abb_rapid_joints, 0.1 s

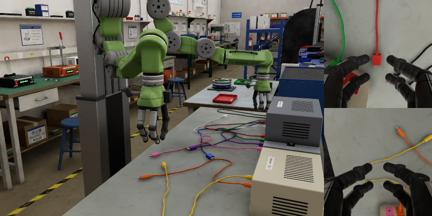R joints 41 -31 83 59 56 -144 -74, 359 -438 191, 0 0 -100, 0 100 0, 18, tips 18 -17 147, 18 17 147, -18 17 147, -18 -17 147. L joints 26 19 48 18 32 -103 -55, 554 426 82, 0 -1 -100, -48 87 -1, 28, tips 18 22 147, 18 -22 147, -18 -22 147, -18 22 147. Torso joints 800. Base. Camera 723 -1170 487, -40 88 -25, 91 41 -2
T_ROB_R: MoveAbsJ [40.8,-31.1,83.3,58.6,56.4,-143.5,-74.4], vmax, fine, tool0;
T_ROB_R: g_MoveTo 17.9;
T_ROB_R: Set_thumb [18.3,-16.8,146.7];
T_ROB_R: Set_index [18.4,17.1,146.6];
T_ROB_R: Set_middle [-18.4,17.0,146.8];
T_ROB_R: Set_ring [-18.4,-16.7,146.7];
T_ROB_L: MoveAbsJ [26.0,19.1,48.1,18.2,32.5,-102.9,-54.9], vmax, fine, tool0;
T_ROB_L: g_MoveTo 27.9;
T_ROB_L: Set_thumb [18.3,21.8,146.6];
T_ROB_L: Set_index [18.4,-22.2,146.8];
T_ROB_L: Set_middle [-18.4,-22.3,146.5];
T_ROB_L: Set_ring [-18.4,21.9,146.6];
Set_torso [800.3];
Set_base [0.0,0.0,0.0];

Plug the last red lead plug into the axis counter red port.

T_ROB_R: g_MoveTo 17.8;
T_ROB_R: Set_thumb [18.7,-17.4,147.1];
T_ROB_R: Set_index [18.4,17.7,146.8];
T_ROB_R: Set_middle [-18.4,16.7,146.7];
T_ROB_R: Set_ring [-18.4,-16.6,146.7];
T_ROB_L: MoveAbsJ [25.9,18.8,47.5,18.4,32.1,-102.1,-55.2], vmax, fine, tool0;
T_ROB_L: g_MoveTo 28.8;
T_ROB_L: Set_thumb [18.3,23.3,146.6];
T_ROB_L: Set_index [18.4,-23.2,146.8];
T_ROB_L: Set_middle [-18.4,-23.2,146.5];
T_ROB_L: Set_ring [-18.4,23.4,146.7];
